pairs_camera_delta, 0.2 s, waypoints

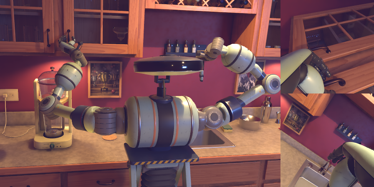R 294 -101 1505, -9 85 52, -17 -53 83, 96, tips 15 -12 123, 21 106 124, 4 106 125, -13 107 122. L -416 -324 1713, 3 -65 76, 100 5 1, 29, tips 15 -24 124, 21 -69 125, 4 -69 125, -12 -69 122. Camera 1709, 4 -97 -25

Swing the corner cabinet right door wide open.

R: position x=+0 y=+0 z=+0 | L: position x=+0 y=+0 z=+0 grip=-7 thumb thumb_x=+0 thumb_y=-5 thumb_z=+0 index index_x=+0 index_y=+4 index_z=+0 middle middle_x=+0 middle_y=+5 middle_z=+0 ring ring_x=+0 ring_y=+5 ring_z=+0
